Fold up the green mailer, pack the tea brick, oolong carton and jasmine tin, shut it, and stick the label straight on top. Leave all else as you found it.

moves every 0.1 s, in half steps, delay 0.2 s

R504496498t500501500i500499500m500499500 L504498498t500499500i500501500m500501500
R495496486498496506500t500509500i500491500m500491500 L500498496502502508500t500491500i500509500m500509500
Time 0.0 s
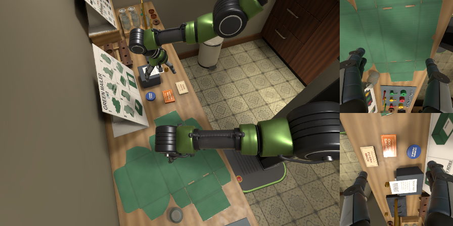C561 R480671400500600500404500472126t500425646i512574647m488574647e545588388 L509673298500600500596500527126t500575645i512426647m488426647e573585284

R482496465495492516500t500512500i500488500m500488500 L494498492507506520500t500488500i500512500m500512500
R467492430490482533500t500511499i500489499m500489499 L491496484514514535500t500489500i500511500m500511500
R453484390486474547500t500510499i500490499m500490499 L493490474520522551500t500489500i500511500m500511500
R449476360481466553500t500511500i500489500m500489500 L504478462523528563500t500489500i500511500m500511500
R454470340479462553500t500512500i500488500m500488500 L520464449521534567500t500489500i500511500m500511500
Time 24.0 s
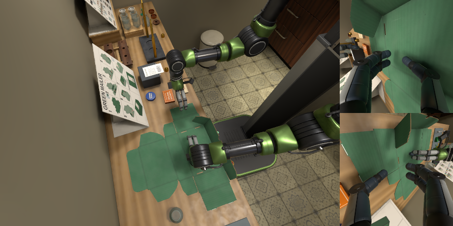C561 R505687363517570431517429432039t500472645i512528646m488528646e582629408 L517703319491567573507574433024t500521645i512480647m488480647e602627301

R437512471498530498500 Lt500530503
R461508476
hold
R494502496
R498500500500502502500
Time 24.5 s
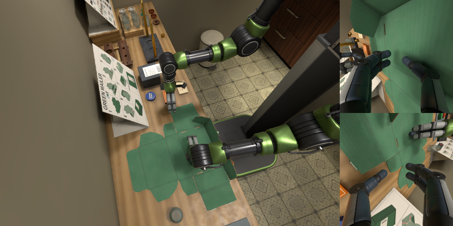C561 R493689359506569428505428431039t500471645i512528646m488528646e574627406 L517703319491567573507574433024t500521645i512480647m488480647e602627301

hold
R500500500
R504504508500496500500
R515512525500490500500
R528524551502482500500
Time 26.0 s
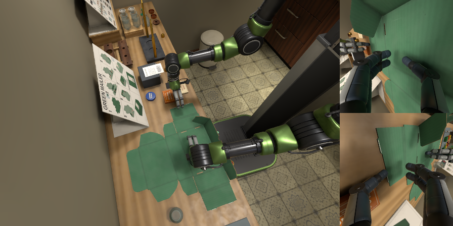C561 R504703373519571432519429432038t500473645i512528646m488528646e579628409 L517703319491567573507574433024t500521645i512480647m488480647e602627301

R509502478
R507498482t500500501
R507492484t500502501
R507482482496498498500t500503501
R507472482t500506501
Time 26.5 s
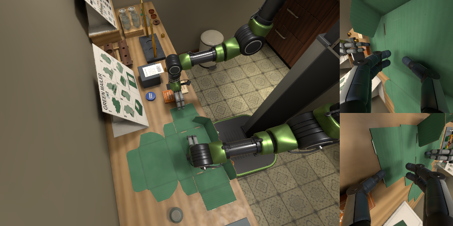C561 R504701371518572433519430431045t500466645i512528646m488528646e580629409 L517703319491568573507574433024t500521645i512480647m488480647e602627301

R507464480t500509500
R509460476t500513499
R511460469t500516498
R514460459t500518498
R518464449t500520497
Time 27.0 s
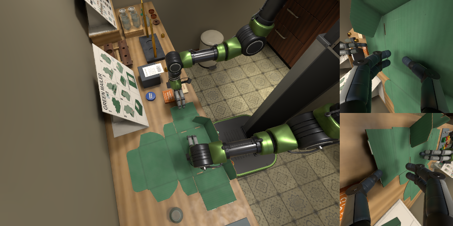C561 R505694369519572433520431431050t500461647i512528646m488528646e582629409 L517703319491568573507574433024t500521645i512480647m488480647e602627301

R521468441t500521497 Lt500528503
R516478453t500519497
R503490484494502498500
R474496509494510498500t500498501
R446504511496520498500t500490502
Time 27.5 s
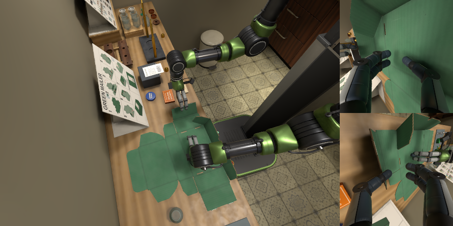C561 R507688362519572433520430431028t500483643i512528646m488528646e583629408 L517703318491567573507574433024t500521645i512480647m488480647e602627301

R428510495496528498500t500489502
R427512476496532500500t500491501
R443510471498528500500
R467506478
hold
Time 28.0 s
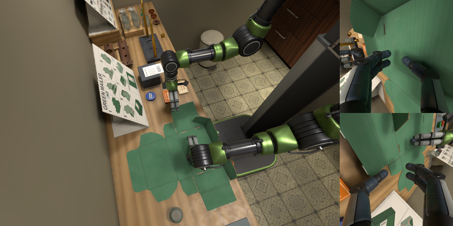C561 R495689360507569428507428431039t500472645i512528646m488528646e575627406 L517703318491568573507574433024t500521645i512480647m488480647e602627301

hold
hold
hold
R489512486500506500500 L508504506
R481524471500510500500 L508488506
R472544453500516500500 L508472506
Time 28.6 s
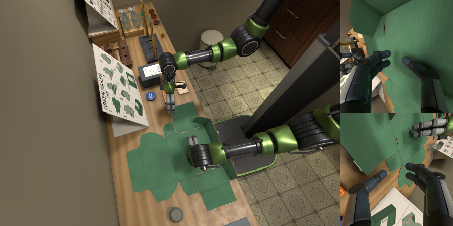C561 R493689359505569428505428431040t500471645i512528646m488528646e574627406 L517703318491568573507574433024t500521645i512480647m488480647e602627301

R469556447500516500500 L508464498502498498500t500523502
R480558455500514502500 L497470478500490498500t500517501
R491550470 L482480455496478498500t500507500
R499532486 L464486428494464498500t500498500
R502518496 L452490408490454498500t500483499
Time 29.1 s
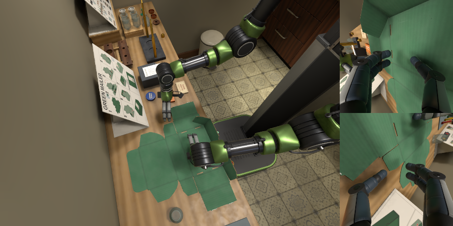C561 R487699350498569428498428431040t500471645i512528646m488528646e568625402 L517698318490567573510574433048t500545649i512480647m488480647e604628301

R502506500500500500500 L452496410490454498500t500479497
L462506428492462498500t500482497
L478524457
Rt500499501 L489538479
L498544494
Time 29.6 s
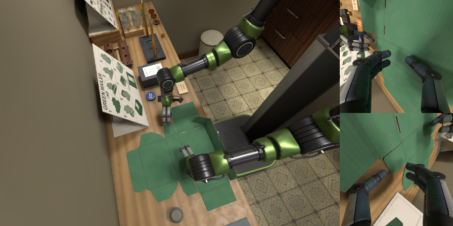C561 R487702349497569428497428431039t500472645i512528646m488528646e567624402 L507697301471571564529570435027t500524646i512480647m488480647e600626298

R504500496 L500538498
R507502488 L502526500
R509502478 L502516500
R511502473
R509502472t500498500 Lt500505502
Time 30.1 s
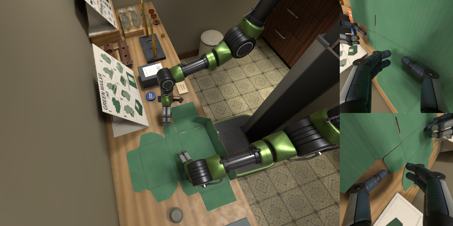C561 R487702348497569428497428431039t500472645i512528646m488528646e567624401 L506704299470572563531570435021t500518644i512480647m488480647e597625297

R507500480t500497500 L502506504t500507502
R507500484 Lt500508503
R505494488 Lt500509503
R507486488496500498500t500501501 Lt500510503
R507474488492500498500 Lt500511503
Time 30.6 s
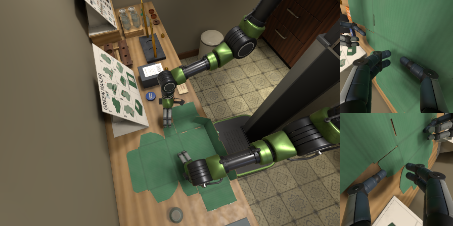C561 R488702345497570429498429430042t500468645i512528646m488528646e567624400 L506704299470572562531569435019t500516644i512480647m488480647e597625297

R507466486t500505500 Lt500512503
R507460484490500500500t500507500 Lt500513503
R509458478490500500500t500509499
R513458469488500499500t500510499 Lt500513503
R516458459488500499500t500510499 Lt500513504
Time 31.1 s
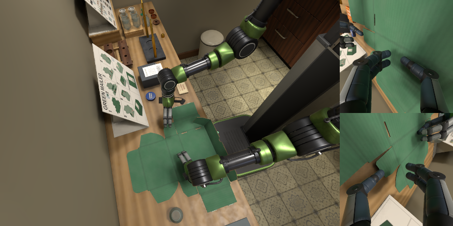C561 R489696344497568427498426432046t500465646i512528646m488528646e570625401 L506704299470572562531569435021t500518644i512480647m488480647e597625297

R518462449486500499500t500509499 Lt500513504
R519470441486500499500 Lt500514504
R521486433482500499500t500501500
R521504431480500501500t500498501 Lt500515503
R523526429482500501500t500496501
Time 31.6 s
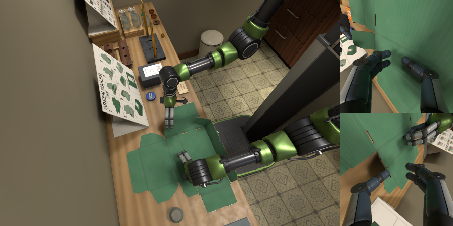C561 R492688335497562422498422438033t500478644i512528646m488528646e572626400 L506704299469572562531569435022t500518645i512480647m488480647e597625297

R523540429488500501500t500496501 Lt500516503
R521552435t500496501 Lt500517504
R517556445t500496501
R512548463t500496500 Lt500518504
R509534482t500497500
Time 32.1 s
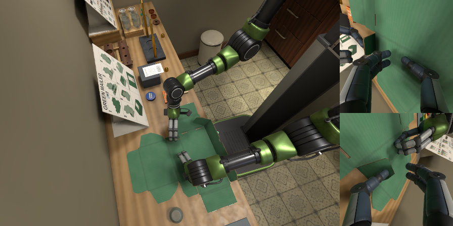C561 R496694321497555416498416445038t500473646i512528646m488528646e570625396 L506704299470572562531569435022t500519645i512480647m488480647e597625297

R512508501
R519484521502502500500t500498500 Lt500519503
R532470537508504500500
R544462542516506499500
R559464525524512497500 Lt500520503
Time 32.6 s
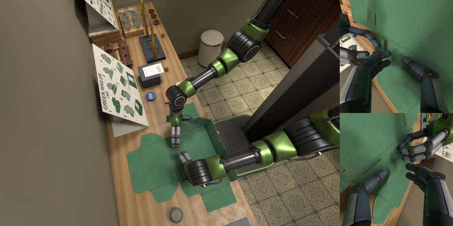C561 R499698319496555417498417445041t500470646i512528646m488528646e573626397 L506703299470572562531569435022t500519645i512480647m488480647e597625297

R568468505530518497500
R563474487526520497500t500501500
R547482482520516499500
R527490485510510500500 Lt500520504
R514496491t500501500
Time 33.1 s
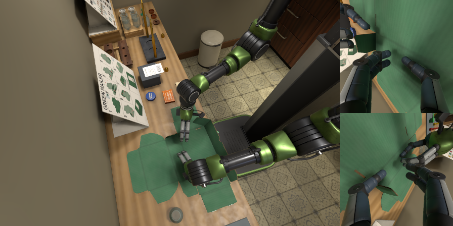C561 R511691322489568428490427432041t500470646i512528646m488528646e584629401 L506703299469572562531569435023t500520645i512480647m488480647e597625297

hold
Lt500521504
hold
hold
R500498500t500491500i500509501m500509501 L504496504t500530501i500492500m500492500
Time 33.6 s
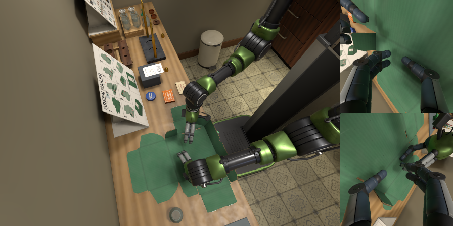C561 R513691321487571430488429431040t500471646i512528646m488528646e585629401 L506703299470572562531569435023t500520645i512480647m488480647e597625297

R500498498t500490500i500510501m500510501 L504478506t500542499i500483500m500483500
R504498492i500508500m500508500 L504462506t500545497i500483500m500483500
R511498481502502500500 L508458500t500539496i500489500m500489500
R530504455504506498500 L513466481502498500500
R549512432508510498500 L520476455502496500500t500517497
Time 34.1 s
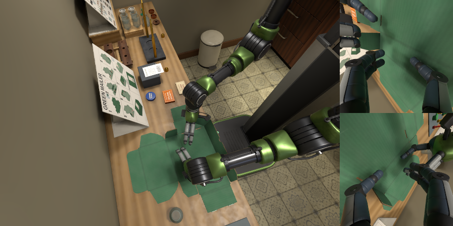C561 R513691320487571430487429430059t500461646i512537647m488537647e585629400 L506698300470572562531569435069t500550645i512464647m488464647e599626298

R556520423508512498500 L528480421504494502500t500505499
R551524431508510500500 L537480392504494502500t500495501
R534534456 L540480376504492502500t500480503
R517542479 L542484370t500477503
R506544496 L534498374502496502500t500482501
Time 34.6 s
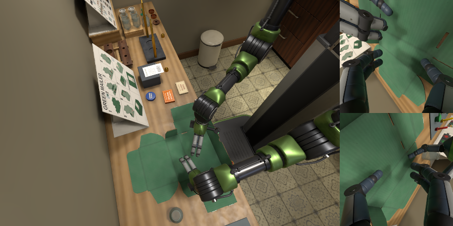C561 R522695306483574435482433428060t500461646i512538647m488538647e584628395 L511693283467570563533571438078t500557644i512462647m488462647e602627294

R502538500 L528514384502500502500
R502528502 L518532417500502500500
R502520502 L510544449498504500500
Rt500495501 L503542480
Rt500493501 L498530498
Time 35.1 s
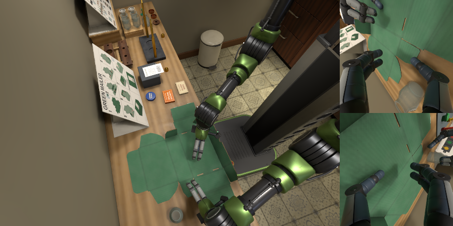C561 R523701306483575436482434428054t500466644i512538647m488538647e583627393 L516697262466569564533572439061t500540645i512462647m488462647e598624285

Rt500491502 L497518512
Rt500489502 L493508522
Rt500487502 L491504528
Rt500486502 L491502528
Rt500485502 L495500522
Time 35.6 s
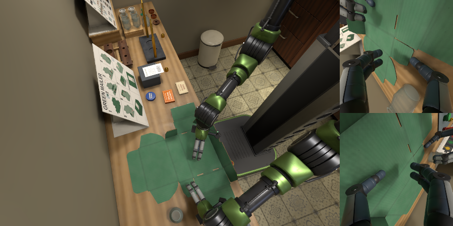C561 R523701306483575436482434427053t500467644i512538647m488538647e583627393 L515700264466570563532572438059t500538645i512462647m488462647e597623285

Rt500484502 L497500518t500500501
Rt500483502 L497494514504500500500
Rt500483502 L499486514506500502500t500497501
Rt500482501 L499476514508500502500t500495501
Rt500481501 L499466516510500504500t500492500
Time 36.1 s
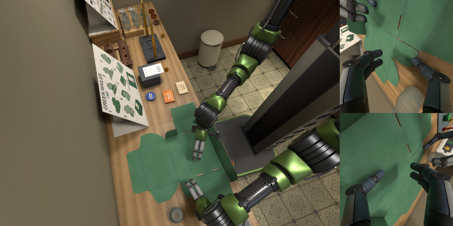C561 R523701306483575436482434427055t500465645i512538647m488538647e583627393 L515699265466570563532571437066t500545646i512462647m488462647e597624286

Rt500481501 L497460520510500504500t500489500
Rt500480501 L495458526512500503500t500487500
R502516502t500480501 L492458536512500503500t500486499
Rt500479501 L488460547514500505500t500485499
L485464559514500505500t500485499
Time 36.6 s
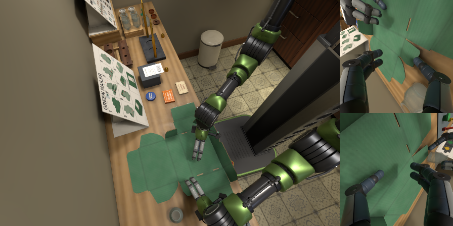C561 R523700306483575436482434427057t500464645i512538647m488538647e583627392 L514691267465568565531574440066t500545646i512462647m488462647e599625287

L483474567516500507500t500489500
Rt500480500 L477492571520500507500
Rt500479500 L475508569520500509500t500503501
L473524569516500507500t500508501
Rt500478500 L475540569512500505500t500509501
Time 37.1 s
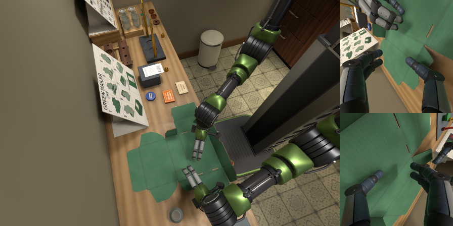C561 R522700306483575436482434427058t500463645i512538647m488538647e583627392 L510686280463559571527581447050t500529645i512462647m488462647e600626290

L479552563
Rt500478500 L483556553t500504500
Rt500477500 L488548537500498502500
L491534520500498502500
L492508494506494506500
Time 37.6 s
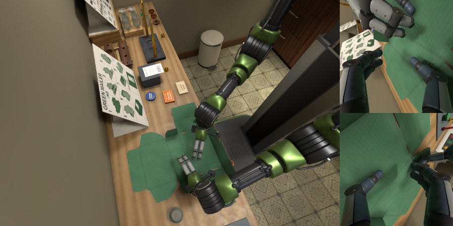C561 R522700306483575436482434427058t500462645i512538647m488538647e583627392 L506696292461554575525584452059t500539646i512462647m488462647e598625292

L487484473512490507500
Rt500477499 L474470451516488509500
Rt500476499 L463468440516490509500
L455474438516494509500
L453482444514496509500
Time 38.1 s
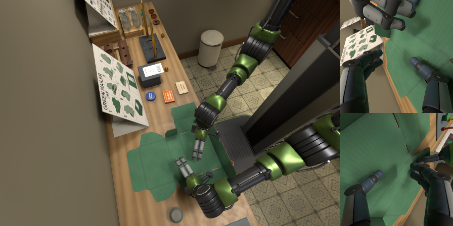C561 R522700306483575436482434427059t500462645i512538647m488538647e583627392 L502693287455546576524589460060t500539646i512462647m488462647e595624289

L464488462514498509500
L481492481510500508500
L504492496
Rt500476499 L520488505504502502500
L537476512502504502500
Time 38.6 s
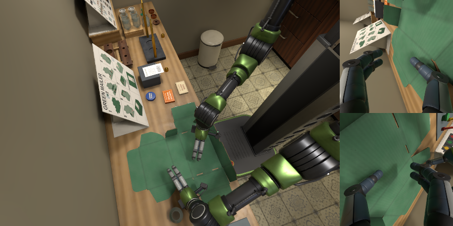C561 R522700305483575436482434427059t500461645i512538647m488538647e583627392 L496690279451536579519593469060t500539646i512462647m488462647e587618281

L543464514502508502500
L551458516502510502500
L555458517504512502500
L559464519504512502500
L563472519504512502500
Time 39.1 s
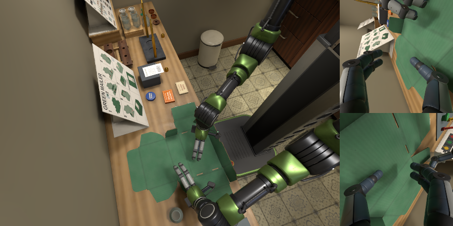C561 R522700305483575436482434427059t500461645i512538647m488538647e583627392 L505684282455535582516594469060t500539646i512462647m488462647e597624286

L565484521504510502500
L567492521504508500500
L565504523
Rt500476499 L563510521500504500500
L549518518498502500500
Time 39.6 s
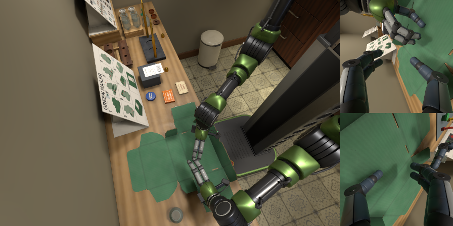C561 R522700305483575436482434427059t500461645i512538647m488538647e583627392 L518680286460533585514594470060t500539646i512462647m488462647e607628291

L535522514496500498500
L519520513496500498500
L507516512496500498500
L500510510
L498506506
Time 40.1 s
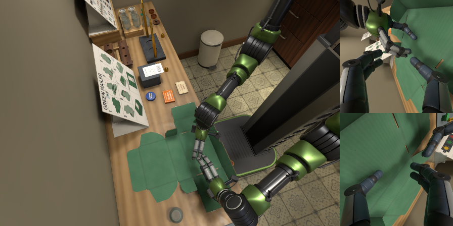C561 R522700305483575436482434427059t500461645i512538647m488538647e583627392 L525684289460535585514594468060t500539646i512462647m488462647e613629296

L498502504
hold
Rt500475499
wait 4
L498502500
hold
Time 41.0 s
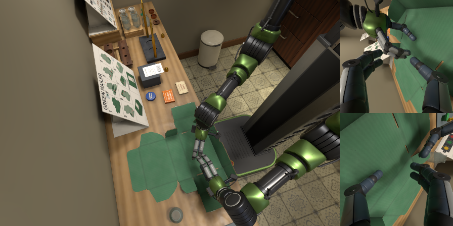C561 R522700305483575436482434427060t500461645i512538647m488538647e583627392 L525685290461536585515593468060t500539646i512462647m488462647e614629296

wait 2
L491498480496498496500
L482498459490498494500
L468496427482496491500
L459498404475494487500
L458504386473492485500
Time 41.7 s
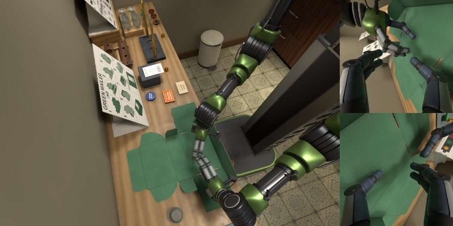C561 R522700305483575436482434427060t500461646i512538647m488538647e583627392 L523684286461539583517592465060t500539646i512462647m488462647e610628293

L462514384473492485500
L471532405477494489500
L481548435484496493500
L489558473490496494500
L490556500
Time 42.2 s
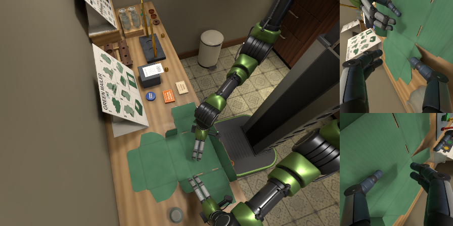C561 R522700305483575436482434427060t500461646i512538647m488538647e583627392 L516688265461556574526583451060t500539646i512462647m488462647e599624283

L491542522
L490522533498500500500
L490500537498502500500
L488480539
L488466541
